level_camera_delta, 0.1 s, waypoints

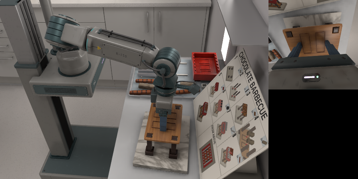R 70 635 615, 0 100 0, -20 0 -98, 80. Base. Camera 1637, -3 63 77, 100 5 0

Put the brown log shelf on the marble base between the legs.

R500511500500500500494
